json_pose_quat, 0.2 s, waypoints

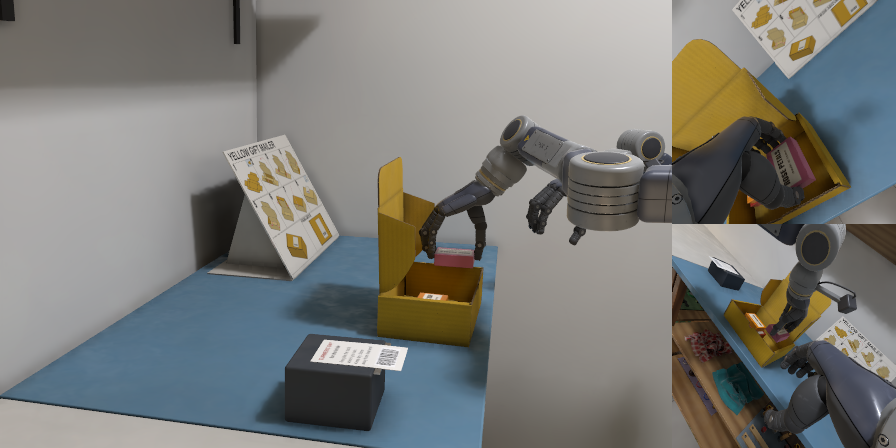R 416 -220 954, 28 14 -95, 84 44 31, 63, tips 15 8 124, 21 85 126, 4 86 125, -12 86 122, -27 88 110. L 597 -103 931, 0 1 -100, -100 2 0, 65, tips 15 -7 125, 21 -87 126, 4 -86 125, -13 -86 122, -27 -84 109. Base. Camera 489 1181 1253, 25 -95 -21, -97 -25 1
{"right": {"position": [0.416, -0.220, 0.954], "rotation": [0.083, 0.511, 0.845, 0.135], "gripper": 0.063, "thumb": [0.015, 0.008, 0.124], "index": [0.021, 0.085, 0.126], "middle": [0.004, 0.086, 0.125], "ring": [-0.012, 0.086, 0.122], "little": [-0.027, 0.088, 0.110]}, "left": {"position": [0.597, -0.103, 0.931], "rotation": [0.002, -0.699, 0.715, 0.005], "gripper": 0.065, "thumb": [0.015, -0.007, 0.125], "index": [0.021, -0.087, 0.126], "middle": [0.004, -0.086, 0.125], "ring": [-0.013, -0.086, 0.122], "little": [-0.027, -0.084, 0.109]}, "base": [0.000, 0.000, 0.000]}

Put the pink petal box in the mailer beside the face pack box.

{"right": {"position": [0.417, -0.219, 0.955], "thumb": [0.015, 0.007, 0.124], "index": [0.021, 0.086, 0.126]}, "left": {"position": [0.617, -0.098, 0.891], "rotation": [-0.003, -0.701, 0.713, 0.000], "gripper": 0.050, "thumb": [0.014, -0.022, 0.124], "index": [0.021, -0.079, 0.126], "middle": [0.004, -0.081, 0.124], "ring": [-0.013, -0.084, 0.122]}}
